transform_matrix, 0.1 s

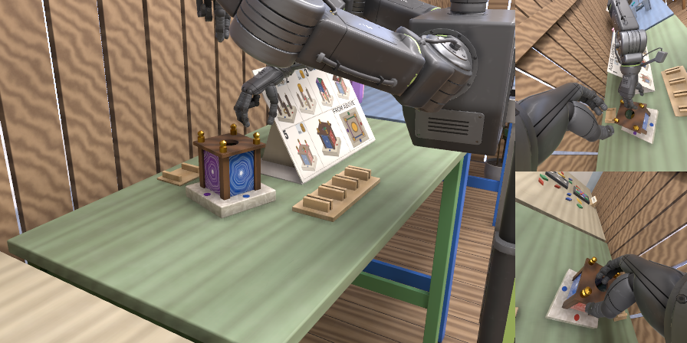R 445 83 186, 2 7 -100, 65 76 6, 44, tips 13 10 104, 20 67 105, 5 66 105, -8 34 52, -18 33 47. L 460 199 383, 0 0 -100, -45 89 0, 27, tips 12 -20 105, 20 -59 106, 5 -59 105, -8 -33 55, -18 -33 50. Base. Camera -65 1072 502, 43 -83 -36, -89 -46 -1
right matrix: -0.761 0.649 0.016 0.445 0.648 0.758 0.071 0.083 0.034 0.064 -0.997 0.186; gripper: 0.044; thumb: 0.013 0.010 0.104; index: 0.020 0.067 0.105; middle: 0.005 0.066 0.105; ring: -0.008 0.034 0.052; little: -0.018 0.033 0.047
left matrix: -0.892 -0.452 -0.002 0.460 -0.452 0.892 -0.003 0.199 0.003 -0.002 -1.000 0.383; gripper: 0.027; thumb: 0.012 -0.020 0.105; index: 0.020 -0.059 0.106; middle: 0.005 -0.059 0.105; ring: -0.008 -0.033 0.055; little: -0.018 -0.033 0.050
base: 0.000 0.000 0.000

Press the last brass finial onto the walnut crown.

right matrix: -0.761 0.649 0.015 0.445 0.648 0.758 0.071 0.039 0.034 0.064 -0.997 0.219; gripper: 0.061; thumb: 0.013 0.003 0.104; index: 0.020 0.075 0.106; middle: 0.005 0.075 0.105; ring: -0.009 0.034 0.053; little: -0.018 0.034 0.048
left matrix: -0.893 -0.451 -0.002 0.460 -0.451 0.893 -0.004 0.198 0.004 -0.002 -1.000 0.383; thumb: 0.013 -0.020 0.105
